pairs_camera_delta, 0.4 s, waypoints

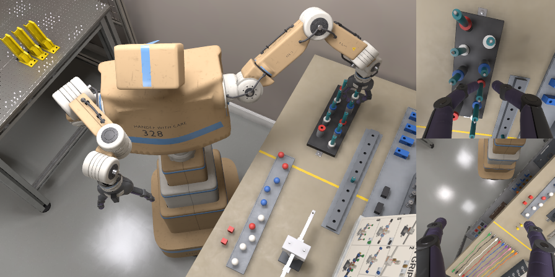R -236 184 1195, 8 49 87, 99 -15 -1, 126, tips 0 -74 146, 0 74 147. L 570 -150 1622, 9 49 87, 95 22 -22, 21, tips 0 19 145, 0 -19 146. Base. Camera 2365, -8 -49 -87

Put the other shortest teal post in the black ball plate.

R: position x=+0 y=+0 z=+0 rotation rx=+0.0 ry=+0.1 rz=+0.0 | L: position x=-14 y=+142 z=-64 rotation rx=-0.1 ry=-0.2 rz=+0.2 grip=+3 thumb thumb_x=+0 thumb_y=+2 thumb_z=+0 index index_x=+0 index_y=-2 index_z=+0 | base forward=+0 left=+0 turn_left=+0.0
